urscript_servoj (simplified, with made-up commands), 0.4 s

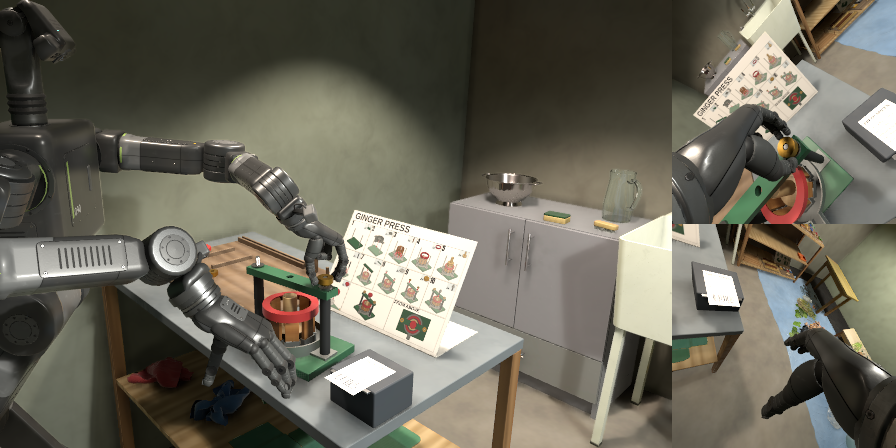R joints 66 89 -76 123 -126 57 -125, 402 -405 989, 0 0 -100, 99 -17 0, 96, tips 15 -12 123, 21 106 124, 4 106 125, -13 107 122, -28 104 102. L joints 85 -1 -90 70 49 -92 96, 555 -57 1006, 0 -1 -100, -91 -42 0, 37, tips 15 -21 124, 24 -73 126, 6 -73 126, -10 -41 63, -22 -40 57. Torso joints 359. Base. Camera 435 -1117 1434, 13 95 -28, 99 -13 1
right: servoj([1.1476, 1.5517, -1.3283, 2.1387, -2.1993, 0.9893, -2.1812])
right: rq_move(0)
right: set_thumb([0.015, -0.012, 0.123])
right: set_index([0.021, 0.106, 0.124])
right: set_middle([0.004, 0.106, 0.125])
right: set_ring([-0.013, 0.107, 0.122])
right: set_little([-0.028, 0.104, 0.102])
left: servoj([1.4895, -0.0211, -1.5695, 1.2244, 0.8474, -1.6110, 1.6837])
left: rq_move(157)
left: set_thumb([0.015, -0.021, 0.124])
left: set_index([0.024, -0.073, 0.126])
left: set_middle([0.006, -0.073, 0.126])
left: set_ring([-0.010, -0.041, 0.063])
left: set_little([-0.022, -0.040, 0.057])
set_torso([0.359])
set_base([0.000, 0.000, 0.0000])

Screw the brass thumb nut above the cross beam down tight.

right: servoj([1.1486, 1.5511, -1.3274, 2.1406, -2.1997, 0.9920, -2.1797])
left: servoj([1.4837, -0.0823, -1.5580, 1.1345, 0.8500, -1.7013, 1.7798])
left: rq_move(159)
left: set_middle([0.006, -0.072, 0.125])
left: set_ring([-0.010, -0.041, 0.065])
left: set_little([-0.022, -0.039, 0.059])
set_base([0.000, 0.000, -0.0001])
